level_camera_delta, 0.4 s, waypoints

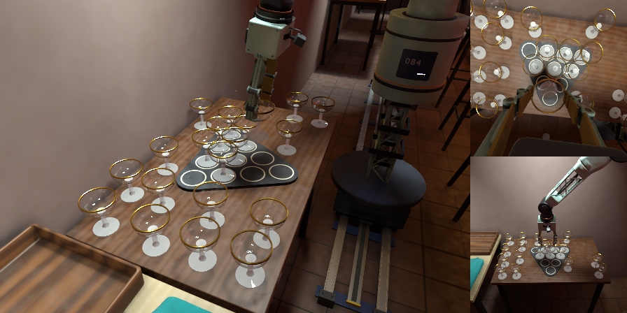R 67 405 838, -10 99 7, 42 -2 91, 87. Base. Camera 647, 0 57 82, 100 0 0

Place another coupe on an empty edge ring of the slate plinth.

R507557473498498501490 B500500500
